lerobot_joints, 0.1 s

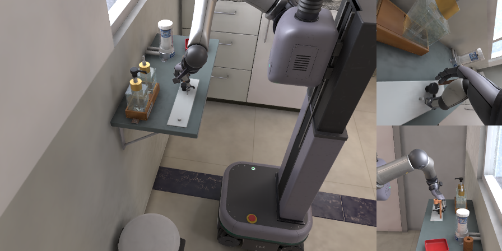R joints 118 4 57 108 93 88 -40, 413 15 35, -11 -11 -99, 66 -75 1, 44, tips 12 11 104, 20 67 105, 6 68 105, -8 34 55. Torso joints 728. Base. Camera 249 934 742, 11 -70 -70, -99 -17 1
{"j1.pos": 118.1, "j2.pos": 4.0, "j3.pos": 56.8, "j4.pos": 107.8, "j5.pos": 93.2, "j6.pos": 88.4, "j7.pos": -39.7, "grip.pos": 55, "thumb_x.pos": 12.2, "thumb_y.pos": 10.6, "thumb_z.pos": 104.2, "index_x.pos": 20.1, "index_y.pos": 67.0, "index_z.pos": 105.0, "middle_x.pos": 5.7, "middle_y.pos": 67.5, "middle_z.pos": 105.2, "ring_x.pos": -8.4, "ring_y.pos": 34.1, "ring_z.pos": 55.4, "t1.pos": 728.2, "forward.pos": 0.0, "left.pos": 0.0, "turn_left.pos": 0.0}

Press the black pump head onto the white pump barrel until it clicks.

{"j1.pos": 117.7, "j2.pos": 3.9, "j3.pos": 56.5, "j4.pos": 107.8, "j5.pos": 92.9, "j6.pos": 88.1, "j7.pos": -39.3, "grip.pos": 55, "thumb_x.pos": 12.4, "thumb_y.pos": 10.3, "thumb_z.pos": 104.2, "index_x.pos": 20.1, "index_y.pos": 67.5, "index_z.pos": 105.0, "middle_x.pos": 5.7, "middle_y.pos": 67.4, "middle_z.pos": 105.2, "ring_x.pos": -8.6, "ring_y.pos": 34.0, "ring_z.pos": 54.9, "t1.pos": 728.2, "forward.pos": -0.2, "left.pos": 0.1, "turn_left.pos": 0.0}
